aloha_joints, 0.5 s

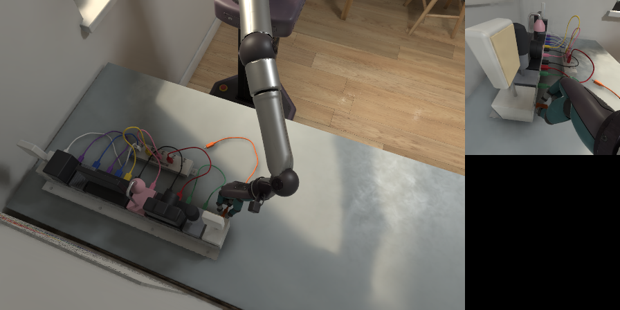R joints -24 92 24 23 107 -82 -21, 745 185 834, 51 -11 -85, -20 -98 1, 0, tips 13 38 124, 16 58 126, 6 45 62, -10 43 56, -22 42 50. Torso joints 733. Base. Camera 969 316 1797, -39 -17 -90, -37 93 -1
[-0.414, 1.603, 0.425, 0.400, 1.863, -1.435, -0.369, 0.00, 0.013, 0.038, 0.124, 0.016, 0.058, 0.126, 0.006, 0.045, 0.062, -0.010, 0.043, 0.056, -0.022, 0.042, 0.050, 0.733, 0.000, 0.000, 0.000]

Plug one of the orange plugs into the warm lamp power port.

[-0.400, 1.593, 0.420, 0.422, 1.844, -1.381, -0.394, 0.00, 0.020, 0.062, 0.112, 0.022, 0.028, 0.112, 0.006, 0.045, 0.062, -0.010, 0.043, 0.056, -0.022, 0.042, 0.050, 0.733, 0.000, 0.000, 0.000]
